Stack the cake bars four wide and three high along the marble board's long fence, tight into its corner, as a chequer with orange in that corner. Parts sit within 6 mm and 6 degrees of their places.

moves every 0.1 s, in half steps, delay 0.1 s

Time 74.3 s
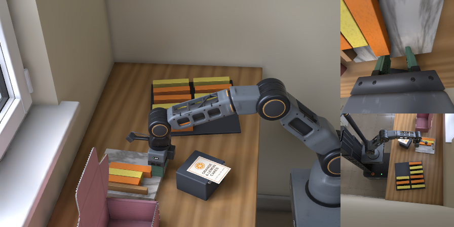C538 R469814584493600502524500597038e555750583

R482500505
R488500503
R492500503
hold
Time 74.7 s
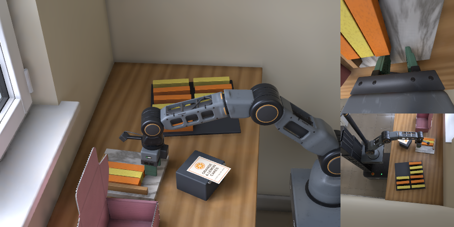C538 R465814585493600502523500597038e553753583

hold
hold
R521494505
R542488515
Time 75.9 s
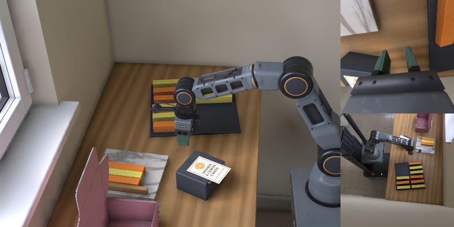C538 R496804613493600501518500598038e579734592

R565482577500494500500
R565482577501492502500
R566478576501492502500
R568472575501494502500
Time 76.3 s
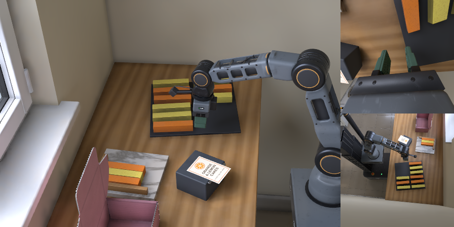C538 R511800630491600501512500599038e590730594

R568474575501494502500
R565480577499494503500
R561488582501494504500
R556496585502494506500
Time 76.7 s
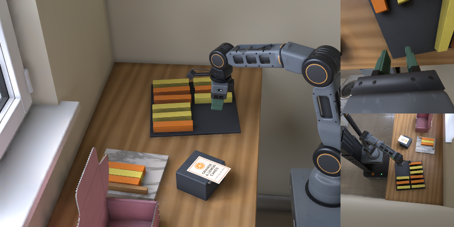C538 R525795647488599500508501600038e597729595

R548508588502494506500
R542520593502496506500
R534530593502496506500
R527532586502496506500
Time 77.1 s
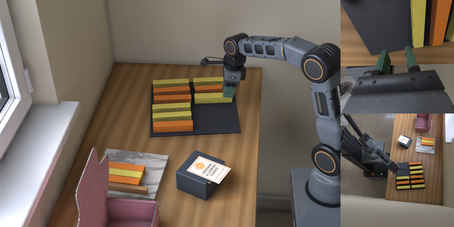C538 R535799666483598500504500600038e596730603

R516532569
R506528547501500502500
R501516523
R500504507
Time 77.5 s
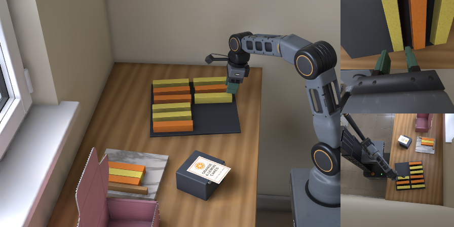C538 R537804677481598500503500600038e593733610

hold
hold
R494514499
R489528498
R484540499
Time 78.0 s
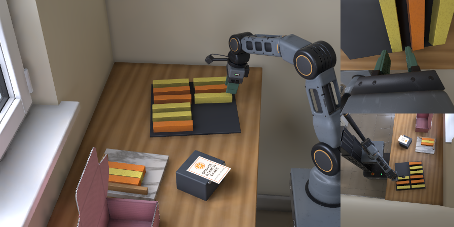C538 R537807677481598501503500600038e592734611

R484542499500498500497
R490536500
R496524501
hold
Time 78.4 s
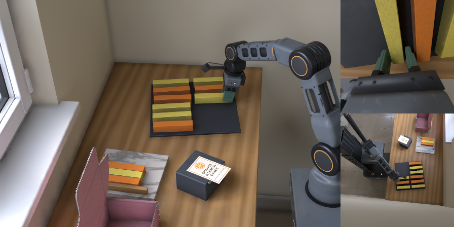C538 R534815677481598500502500600038e590735613

R500502500
R500500500500502500497
hold
R500500500500500500497
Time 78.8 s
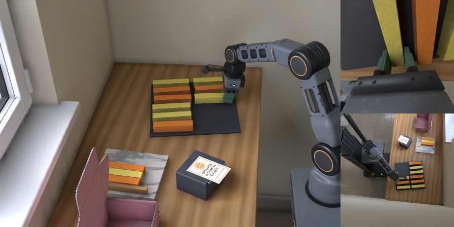C538 R534816677481598501503500600032e590735613

hold
R500500500500500500497
hold
hold
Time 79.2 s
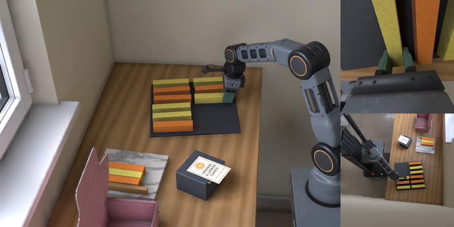C538 R534816677481598501503500600027e590735613

R500500500500500500497
hold
hold
hold
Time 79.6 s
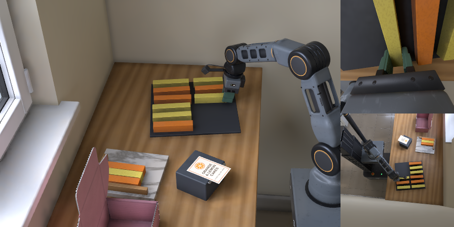C538 R534816677481598501503500600024e590735613

R500500500500500500497
R500500500500500500496
hold
hold
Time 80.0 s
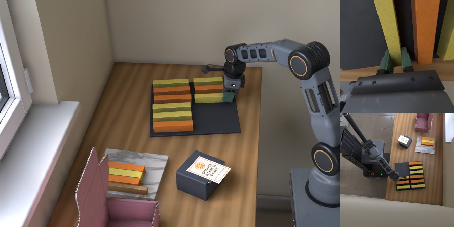C538 R534816677481598501503500600022e590735613

hold
R503490501
R506478501
R510464500
R513454501
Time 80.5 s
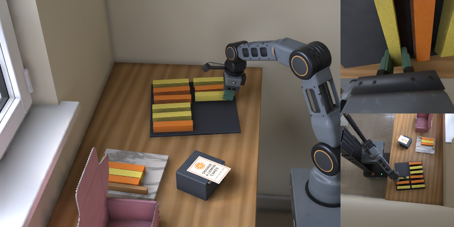C538 R535811677481598501503500600022e591734612

R514454500
R514464500
R509480499
hold
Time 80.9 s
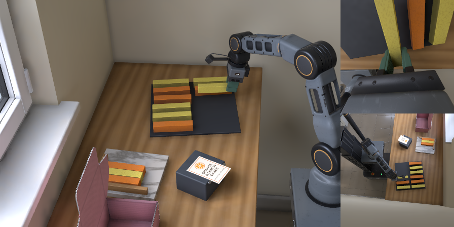C538 R538803677481598501503500600022e594733609

hold
R488494479
R472486456
R458482434499502498500
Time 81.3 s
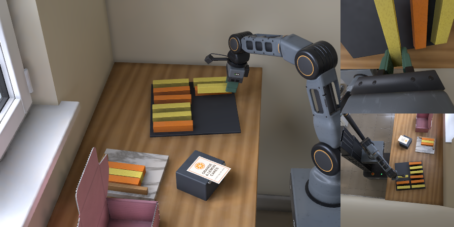C538 R535802672481598501503500600022e594732607

R450486423499504498500
R444488417501504497500
R442488416501506497500
R442490416499506498500
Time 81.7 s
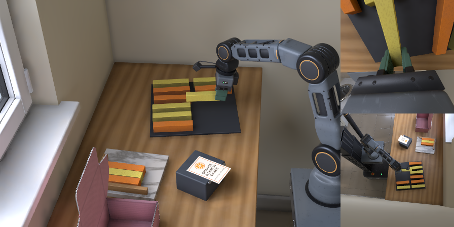C538 R523799655483599502507500600022e593730600

R442490416497506499500
R441490417498506501500
R440492420500506500500
R439494418500506500500
